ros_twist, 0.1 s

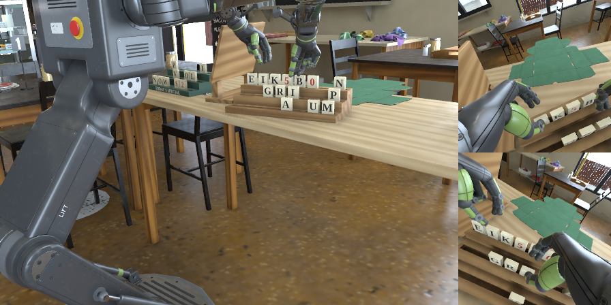R 621 -180 917, -7 34 -94, 99 15 -1, 30, tips 15 25 124, 24 70 125, 6 69 125, -10 40 66, -21 39 59. L 656 -32 946, 5 -33 -94, -99 -15 0, 31, tips 15 -24 124, 24 -69 125, 6 -70 125, -10 -40 66, -21 -39 60. Base. Camera -610 -936 1127, 72 62 -32, 64 -77 -4

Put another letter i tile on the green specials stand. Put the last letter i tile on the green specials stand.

right_twist: {linear: {x: -0.006, y: 0.001, z: -0.001}, angular: {x: 0.00, y: 0.00, z: 0.00}}
right_gripper: {position: 0.030}
right_thumb: {thumb_x: 0.000, thumb_y: 0.000, thumb_z: 0.000}
right_index: {index_x: 0.000, index_y: 0.000, index_z: 0.000}
right_middle: {middle_x: 0.000, middle_y: 0.000, middle_z: 0.000}
right_ring: {ring_x: 0.000, ring_y: 0.000, ring_z: 0.000}
right_little: {little_x: 0.000, little_y: 0.000, little_z: 0.000}
left_twist: {linear: {x: -0.004, y: 0.005, z: -0.004}, angular: {x: 0.00, y: 0.00, z: 0.00}}
left_gripper: {position: 0.031}
left_thumb: {thumb_x: 0.000, thumb_y: 0.000, thumb_z: 0.000}
left_index: {index_x: 0.000, index_y: 0.000, index_z: 0.000}
left_middle: {middle_x: 0.000, middle_y: 0.000, middle_z: 0.000}
left_ring: {ring_x: 0.000, ring_y: 0.000, ring_z: 0.000}
left_little: {little_x: 0.000, little_y: 0.000, little_z: 0.000}
cmd_vel: {linear: {x: 0.000, y: 0.000}, angular: {z: 0.00}}
